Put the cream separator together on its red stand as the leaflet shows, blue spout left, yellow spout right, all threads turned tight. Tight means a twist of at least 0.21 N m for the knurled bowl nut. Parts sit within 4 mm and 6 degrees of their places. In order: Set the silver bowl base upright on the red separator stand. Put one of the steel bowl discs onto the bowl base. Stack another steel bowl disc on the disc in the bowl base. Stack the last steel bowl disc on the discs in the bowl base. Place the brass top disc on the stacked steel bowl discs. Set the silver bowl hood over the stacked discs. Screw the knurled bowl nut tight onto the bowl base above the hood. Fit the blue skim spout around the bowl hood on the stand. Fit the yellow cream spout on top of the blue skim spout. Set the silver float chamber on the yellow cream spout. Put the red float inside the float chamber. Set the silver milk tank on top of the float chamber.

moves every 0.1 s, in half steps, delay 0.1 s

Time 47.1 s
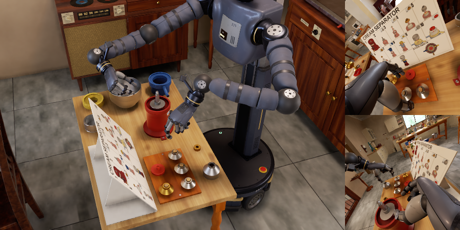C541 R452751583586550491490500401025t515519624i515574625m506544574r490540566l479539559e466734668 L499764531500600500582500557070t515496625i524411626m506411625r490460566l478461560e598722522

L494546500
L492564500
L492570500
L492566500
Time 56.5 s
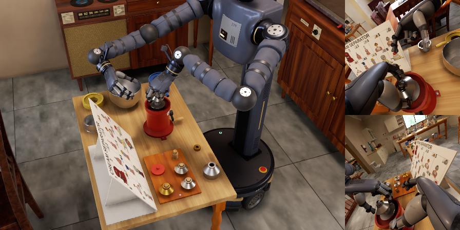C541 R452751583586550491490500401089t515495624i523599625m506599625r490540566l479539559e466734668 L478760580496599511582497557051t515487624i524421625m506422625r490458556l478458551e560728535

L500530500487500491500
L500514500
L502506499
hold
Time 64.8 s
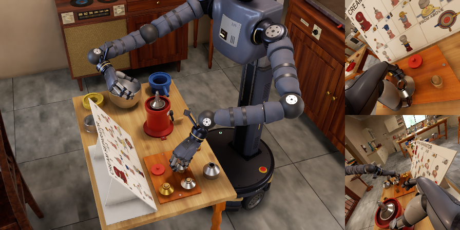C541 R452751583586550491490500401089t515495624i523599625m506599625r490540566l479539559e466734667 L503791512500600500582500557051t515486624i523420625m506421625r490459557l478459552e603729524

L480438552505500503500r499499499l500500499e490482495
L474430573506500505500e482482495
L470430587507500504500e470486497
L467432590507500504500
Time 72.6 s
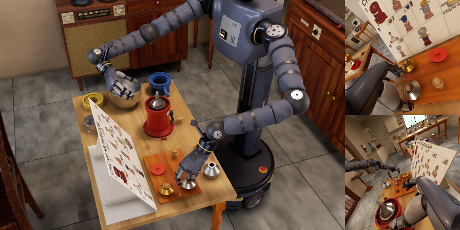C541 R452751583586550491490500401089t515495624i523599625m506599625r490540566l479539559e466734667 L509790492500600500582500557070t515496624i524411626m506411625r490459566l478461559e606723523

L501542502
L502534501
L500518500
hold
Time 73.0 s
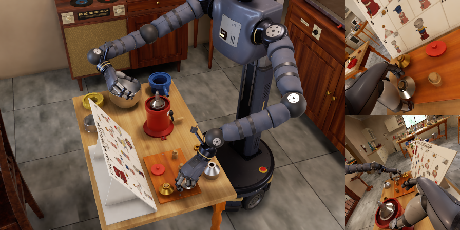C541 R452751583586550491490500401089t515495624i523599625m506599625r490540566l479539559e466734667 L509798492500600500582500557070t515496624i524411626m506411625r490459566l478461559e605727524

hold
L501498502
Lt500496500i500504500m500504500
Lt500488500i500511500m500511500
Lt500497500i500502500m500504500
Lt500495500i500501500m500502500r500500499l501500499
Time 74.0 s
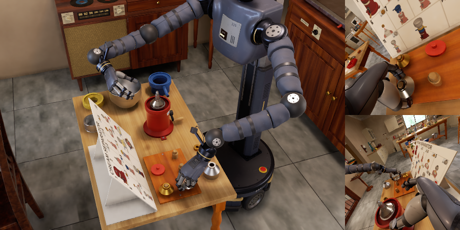C541 R452751583586550491490500401089t515495624i523599625m506599625r490540566l479539559e466734667 L509798492500600500582500557054t515488625i524419626m506420625r490460566l479461559e604727524

Lt500493500i500502500m500501500r500499498l500500499
Lt500490499i500503499m500503499r500500497l501500497
hold
Lt501491499i499506499m500506499r500500497l501499497
Lr500500497
Ll500500498
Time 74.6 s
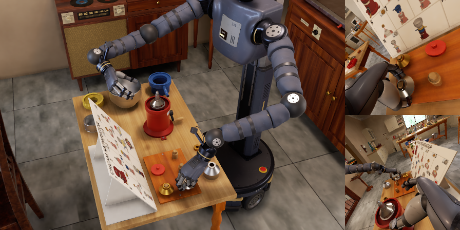C541 R452751583586550491490500401089t515495624i523599625m506599625r490540566l479539559e466734667 L509798492500600500582500557051t515486624i524419625m506420625r490460563l479461557e604727524

Lt500491499r500500497l500500498
hold
L500496500r500499497l500499498
L500486500
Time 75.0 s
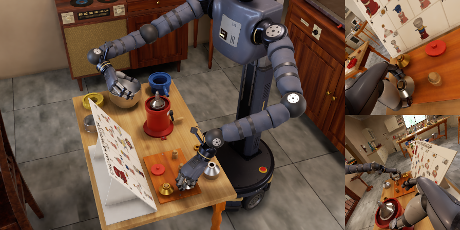C541 R452751583586550491490500401089t515495624i523599625m506599625r490540566l479539559e466734667 L509798492500600500582500557051t515486624i524420625m506421625r490460559l479460554e604727524

L500474500
L501464502r500499498l500499498
L500456506
L491448526502500501500e505476494
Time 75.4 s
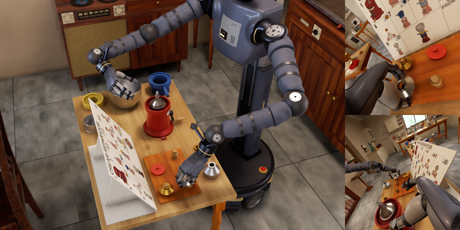C541 R452751583586550491490500401089t515495624i523599625m506599625r490540566l479539559e466734667 L509792493500600500582500557051t515486624i524420625m506421625r490459557l478459552e605725523

L480444552505500503500t500490499r500499499
L473438575505500503500
L469436591505500503500
L467438598505500503500
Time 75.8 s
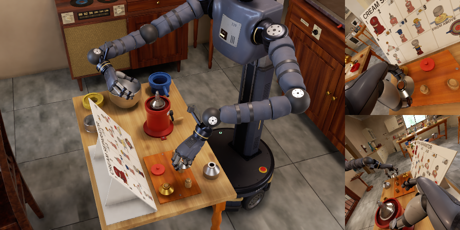C541 R452751583586550491490500401089t515495624i523599625m506599625r490540566l479539559e466733667 L504779506498600503582500557051t515486624i524420625m506421625r490458556l478459551e606721522

L466442600505500503500
L464444601507500502500e460488498
L464446601507500502500
L464446601506502505500
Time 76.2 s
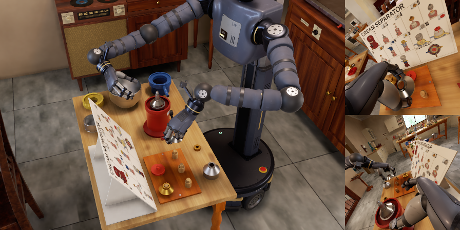C541 R452751582586550491490500401089t515495624i523599625m506599625r490540566l479539559e466734667 L496766528496600507582500557051t515486624i524420625m506421625r490458556l478459551e600719522

L465448603506502505500
L465450603505500503500
L465454605505500503500e426486512
L463456605505500503500
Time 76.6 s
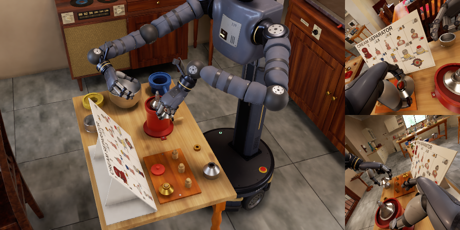C541 R452751583586550491490500401089t515495624i523599625m506599625r490540566l479539559e466734667 L488755551492599510582500557051t515486624i524420625m506421625r490458556l478459551e586718523

L463460605507500502500
L466470600507500502500
L470480587505500503500
L480498558503500503500
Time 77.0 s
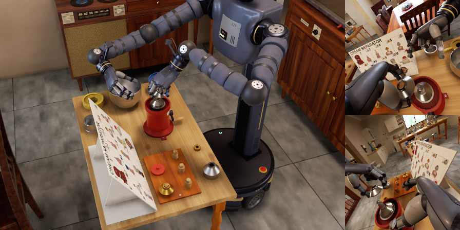C541 R452751583586550491490500401089t515495624i523599625m506599625r490540566l479539559e466734667 L480747574491598515582499557051t515486624i524420625m506421625r490458556l478459551e568716528

L490512530
L497512511
hold
hold
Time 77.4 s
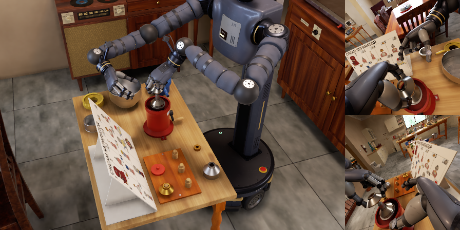C541 R452751582586550491490500401089t515495624i523599625m506599625r490540566l479539559e466734667 L478748580489598516582500557051t515486624i524420625m506421625r490458556l478459551e562717532

hold
L502518499497500497500
L501538498494502494500e497504503
L501542498496502495500
L500536500499500498500
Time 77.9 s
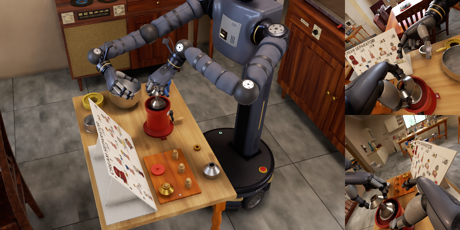C541 R452751583586550491490500401089t515495624i523599625m506599625r490540566l479539559e466734667 L478753580492599513583499556051t515486624i524420625m506421625r490458556l478459551e561718532

L502526499
L501514502
L499508502
L497508505498500499500
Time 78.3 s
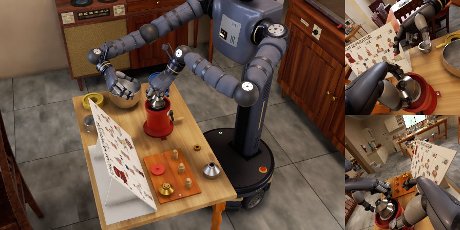C541 R452751583586550491490500401089t515495624i523599625m506599625r490540566l479539559e466733667 L478758580493599513583498556051t515486624i524420625m506421625r490458556l478459551e562721533

L497508505490500495500
L499508502484500490500
L500514500481500487500
L500522500481500485500
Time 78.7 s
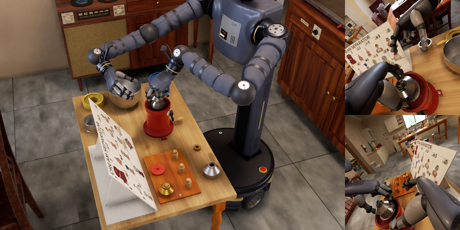C541 R452751583586550491490500401089t515495624i523599625m506599625r490540566l479539559e466733667 L478760580497600507583499556051t515486624i524420625m506421625r490458556l478459551e558720535

L500520500487500491500
L500512500495500497500
hold
hold
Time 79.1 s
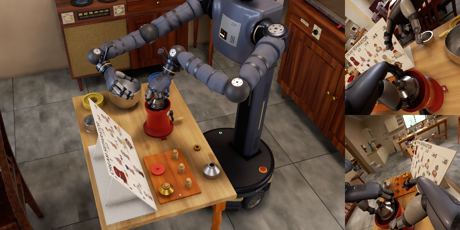C541 R452751583586550491490500401089t515495624i523599625m506599625r490540566l479539559e466733667 L478764580504600497583499556051t515486624i524420625m506421625r490458556l478459551e554720537

hold
Lt500493499i500504500m500504499
Lt500498500i500501500m500501500
Lt500501500i500499500m500499500
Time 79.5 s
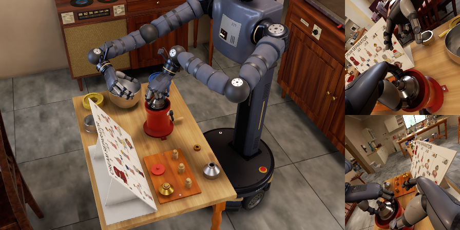C541 R452751583586550491490500401089t515495624i523599625m506599625r490540566l479539559e466733667 L478764580504600497582498557051t515486624i524420625m506421625r490458556l478459551e554720537

Lt500502500i500498500m500498500
Lt500503500i500496500m500496500
Lt500504500i500495500m500496500
Lt500507500i500493500m500492500r500500503l500500503
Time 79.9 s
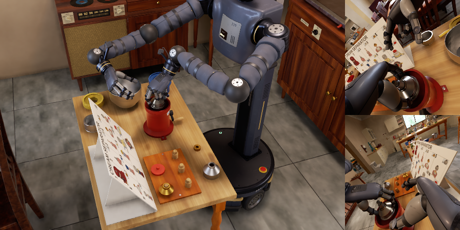C541 R452751583586550491490500401089t515495624i523599625m506599625r490540566l479539559e466733667 L478764580504600497582498557057t515489624i524417625m506418625r490458556l478459551e554720537

Lr500501504l500501503
Lr500502507l501502506
Lr500501504l500501504
Lr500500504l500500503
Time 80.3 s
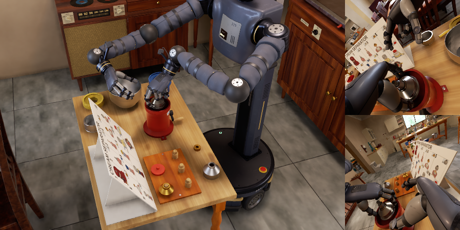C541 R452751583586550491490500401089t515495624i523599625m506599625r490540566l479539559e466733667 L478764580504600497582498557069t515495624i524411625m506411625r490459562l479460556e554720537

Lr500500502l500500502
Lr500500502
L500488500r500500502
L503476495r500500502l501500501
L505474467r500501501
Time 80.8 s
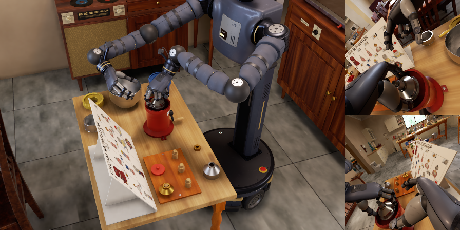C541 R452751583586550491490500401089t515495624i523599625m506599625r490540566l479539559e466733667 L478763580504600497582498557070t515496624i524411625m506411625r490459565l478460558e554720537

L507480433e541482469
L509496407501500502500e559486461
L511514392
L512526388502500501500
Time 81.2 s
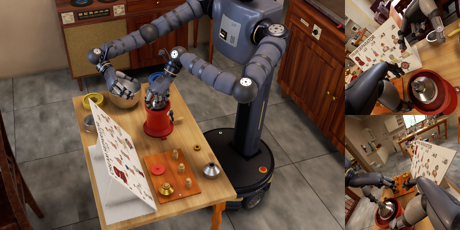C541 R452751583586550491490500401089t515495624i523599625m506599625r490540566l479539559e466734668 L479760567503600497582499557070t515496624i524411625m506411625r490460566l479460559e562717531

L512530390
L510530390501500502500
L510532390e552504484
L510534390501500502500e545504488
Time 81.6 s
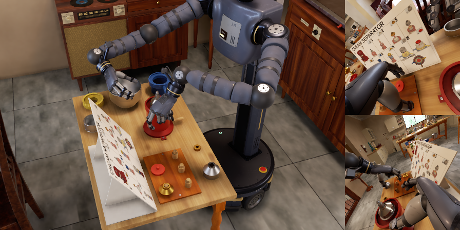C541 R452751583586550491490500401089t515495624i523599625m506599625r490540566l479539559e466734668 L482766542503600499583499556070t515496624i524411625m506411625r490460566l479460559e577719526

L511536392e535504491
L511536392501500502500
L509536393
L510536395501498502500
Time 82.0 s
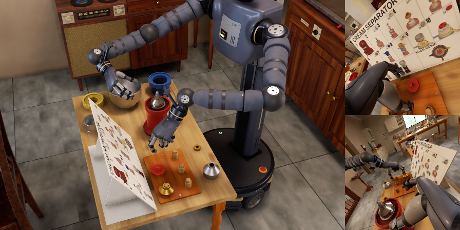C541 R452751583586550491490500401089t515495624i523599625m506599625r490540566l479539559e466734668 L484774518502600499583499556070t515496624i524411625m506411625r490460566l479460559e584720524

L511538394
L510536403499500502500
L506530419
L504520444501500502500
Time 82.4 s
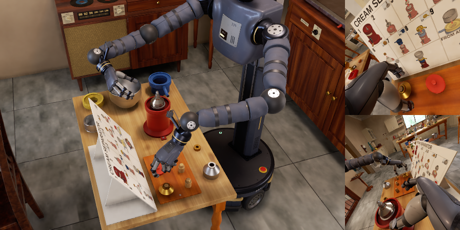C541 R452751583586550491490500401089t515495624i523599625m506599625r490540566l479539559e466734668 L486782494501600500582499557070t515496624i524411625m506411625r490460566l479460559e585723524

L503512468e490500503
L504506484
hold
hold
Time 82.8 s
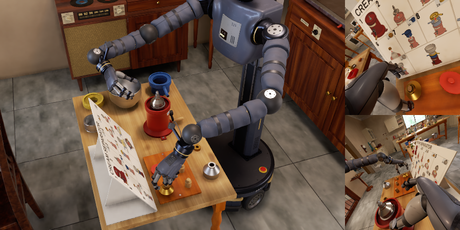C541 R452751583586550491490500401089t515495624i523599625m506599625r490540566l479539559e466733668 L487786485500600500583499556070t515496624i524411625m506411625r490460566l479460559e582724525

hold
L498512501
L498526501
L499540502
